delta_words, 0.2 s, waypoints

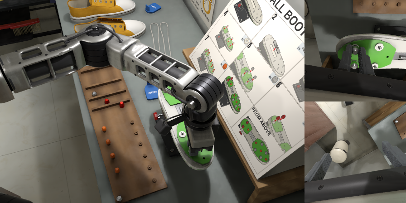R -146 517 91, 0 100 0, 9 0 100, 110. L 101 692 397, 0 100 0, -13 0 99, 16. Base. Camera 873, 0 79 61, 100 0 0

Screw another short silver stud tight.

R right 0 L up 1 cw 36 open 12 B500500500
